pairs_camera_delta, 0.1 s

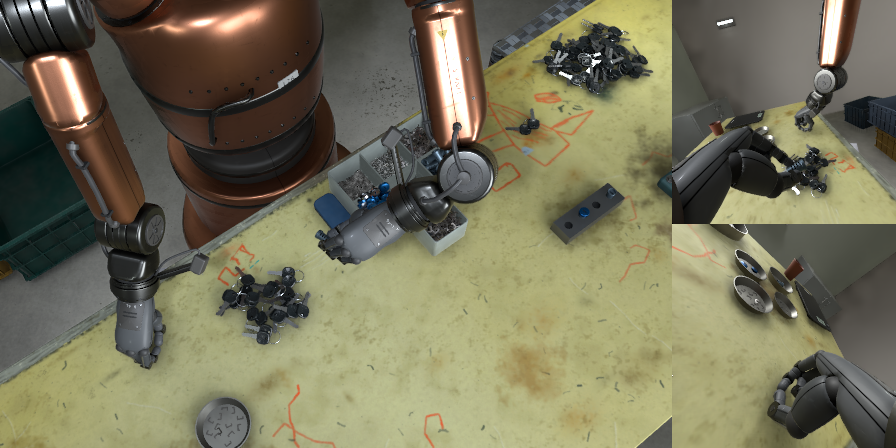R -267 186 950, 6 49 87, -19 86 -47, 0, tips 15 32 90, 16 44 92, 5 36 61, -9 34 54. L -9 21 876, -52 14 84, 61 -63 48, 0, tips 14 -30 104, 13 -50 106, 6 -37 57, -8 -35 50. Camera 913, -6 -47 -88

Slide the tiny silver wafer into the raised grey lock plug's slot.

R: position x=+0 y=-2 z=+0 rotation rx=+0.9 ry=+7.3 rz=+13.6 grip=+5 thumb thumb_x=+0 thumb_y=-6 thumb_z=+0 index index_x=-1 index_y=+9 index_z=+0 middle middle_x=+0 middle_y=+0 middle_z=+1 ring ring_x=+0 ring_y=+0 ring_z=+0 | L: position x=+1 y=+0 z=+0 rotation rx=+0.0 ry=-0.2 rz=-0.5 grip=+1 thumb thumb_x=+1 thumb_y=-5 thumb_z=-1 index index_x=+1 index_y=+5 index_z=-1 middle middle_x=+0 middle_y=+0 middle_z=+0 ring ring_x=+0 ring_y=+0 ring_z=+0
